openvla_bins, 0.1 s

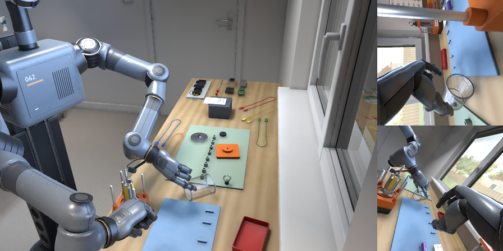R -116 253 818, 33 55 76, 54 -78 33, 18, tips 17 23 123, 26 70 125, 6 44 75, -13 40 67. L -3 184 1102, 73 37 57, -47 -33 82, 58, tips 16 4 124, 28 -96 125, 6 -44 75, -13 -40 67. Base. Camera 797, -3 -87 -49

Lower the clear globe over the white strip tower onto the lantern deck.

128 128 128 128 128 128 47 128 128 128 128 128 128 128 128 128 128 128 128 128 129 128 128 128 128 153 128 128 128 128 128 128 128 128 128 128 128 128 128 128 128
